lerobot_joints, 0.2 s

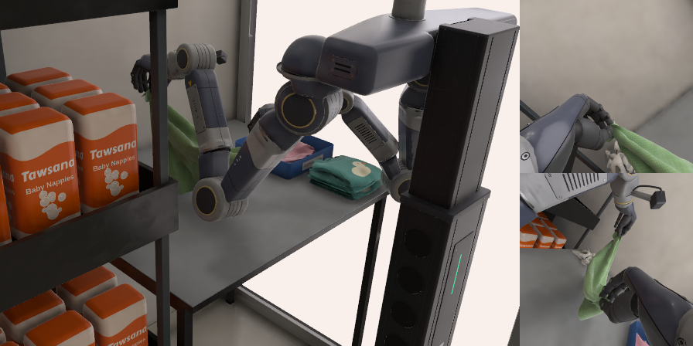R joints -27 5 -26 131 -22 -81 20, 360 42 992, 33 16 -93, 83 41 37, 0, tips 17 44 121, 22 57 126, 4 56 125, -13 51 122, -27 54 109. L joints 19 39 -21 111 11 -80 7, 589 193 1100, 49 -3 -87, -87 6 -49, 0, tips 15 -44 122, 21 -58 125, 4 -56 124, -13 -53 122, -28 -55 109. Torso joints 594. Base. Camera -556 1014 1560, 61 -66 -44, -71 -70 6
{"right_j1.pos": -27.4, "right_j2.pos": 5.2, "right_j3.pos": -25.9, "right_j4.pos": 131.1, "right_j5.pos": -21.7, "right_j6.pos": -81.4, "right_j7.pos": 20.1, "right_grip.pos": 0, "right_thumb_x.pos": 17.1, "right_thumb_y.pos": 44.4, "right_thumb_z.pos": 121.5, "right_index_x.pos": 22.1, "right_index_y.pos": 57.0, "right_index_z.pos": 125.6, "right_middle_x.pos": 3.9, "right_middle_y.pos": 55.7, "right_middle_z.pos": 124.7, "right_ring_x.pos": -12.9, "right_ring_y.pos": 51.2, "right_ring_z.pos": 121.9, "right_little_x.pos": -27.5, "right_little_y.pos": 53.6, "right_little_z.pos": 109.5, "left_j1.pos": 19.0, "left_j2.pos": 38.9, "left_j3.pos": -20.8, "left_j4.pos": 110.6, "left_j5.pos": 11.1, "left_j6.pos": -80.0, "left_j7.pos": 7.4, "left_grip.pos": 0, "left_thumb_x.pos": 15.4, "left_thumb_y.pos": -44.5, "left_thumb_z.pos": 121.6, "left_index_x.pos": 20.8, "left_index_y.pos": -58.1, "left_index_z.pos": 124.9, "left_middle_x.pos": 3.6, "left_middle_y.pos": -55.7, "left_middle_z.pos": 123.6, "left_ring_x.pos": -12.8, "left_ring_y.pos": -53.5, "left_ring_z.pos": 121.7, "left_little_x.pos": -27.7, "left_little_y.pos": -55.1, "left_little_z.pos": 109.2, "t1.pos": 594.1, "forward.pos": 0.0, "left.pos": 0.0, "turn_left.pos": 0.0}

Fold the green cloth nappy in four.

{"right_j1.pos": -28.4, "right_j2.pos": 4.8, "right_j3.pos": -26.8, "right_j4.pos": 128.8, "right_j5.pos": -22.9, "right_j6.pos": -80.1, "right_j7.pos": 22.0, "right_grip.pos": 0, "right_thumb_x.pos": 17.6, "right_thumb_y.pos": 58.3, "right_thumb_z.pos": 115.4, "right_index_x.pos": 20.5, "right_index_y.pos": 44.1, "right_index_z.pos": 120.6, "right_middle_x.pos": 4.3, "right_middle_y.pos": 51.4, "right_middle_z.pos": 122.8, "right_ring_x.pos": -12.9, "right_ring_y.pos": 51.1, "right_ring_z.pos": 121.9, "right_little_x.pos": -27.4, "right_little_y.pos": 53.6, "right_little_z.pos": 109.5, "left_j1.pos": 21.4, "left_j2.pos": 36.2, "left_j3.pos": -20.0, "left_j4.pos": 110.4, "left_j5.pos": 13.1, "left_j6.pos": -78.4, "left_j7.pos": 4.2, "left_grip.pos": 0, "left_thumb_x.pos": 17.3, "left_thumb_y.pos": -56.0, "left_thumb_z.pos": 116.6, "left_index_x.pos": 20.2, "left_index_y.pos": -48.8, "left_index_z.pos": 121.6, "left_middle_x.pos": 3.8, "left_middle_y.pos": -53.4, "left_middle_z.pos": 122.6, "left_ring_x.pos": -12.8, "left_ring_y.pos": -53.4, "left_ring_z.pos": 121.7, "left_little_x.pos": -27.6, "left_little_y.pos": -55.1, "left_little_z.pos": 109.2, "t1.pos": 594.2, "forward.pos": 0.0, "left.pos": 0.0, "turn_left.pos": 0.0}
